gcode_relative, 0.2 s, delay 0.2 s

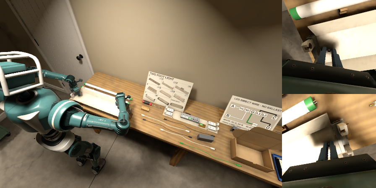R 396 -358 53, -1 -1 -100, -16 -99 1, 8. L 394 151 55, -1 0 -100, -42 -91 1, 19. Base. Camera -146 -749 1050, 61 24 -76, 38 -92 1

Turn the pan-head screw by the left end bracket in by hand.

T1 G91 G1 X0.1 Y-0.4 Z2.6 A0.0 B0.0 C0.0 S0.0
